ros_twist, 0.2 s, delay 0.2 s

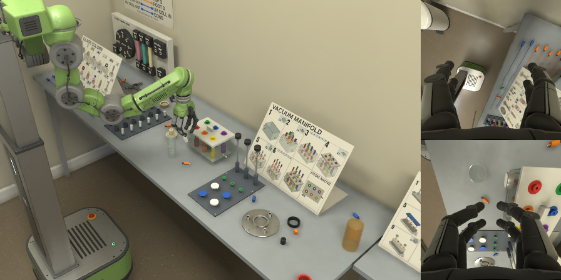R 460 -369 162, 2 0 -100, 100 9 1, 21, tips 18 -18 147, 18 18 147, -18 18 146, -18 -18 147. L 121 687 284, 0 -1 -100, 95 32 0, 126, tips 18 74 147, 18 -74 147, -18 -74 147, -18 74 147. Base. Camera -418 -1652 1204, 51 64 -58, 78 -62 0

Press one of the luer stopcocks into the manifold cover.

right_twist: {linear: {x: 0.044, y: 0.089, z: -0.014}, angular: {x: -0.06, y: -0.05, z: 0.71}}
right_gripper: {position: 0.021}
right_thumb: {thumb_x: 0.000, thumb_y: 0.000, thumb_z: 0.000}
right_index: {index_x: 0.000, index_y: 0.000, index_z: 0.000}
right_middle: {middle_x: 0.000, middle_y: 0.000, middle_z: 0.000}
right_ring: {ring_x: 0.000, ring_y: 0.000, ring_z: 0.000}
left_twist: {linear: {x: 0.000, y: 0.000, z: 0.000}, angular: {x: 0.00, y: 0.00, z: 0.00}}
left_gripper: {position: 0.126}
left_thumb: {thumb_x: 0.000, thumb_y: 0.000, thumb_z: 0.000}
left_index: {index_x: 0.000, index_y: 0.000, index_z: 0.000}
left_middle: {middle_x: 0.000, middle_y: 0.000, middle_z: 0.000}
left_ring: {ring_x: 0.000, ring_y: 0.000, ring_z: 0.000}
cmd_vel: {linear: {x: 0.000, y: 0.000}, angular: {z: 0.00}}
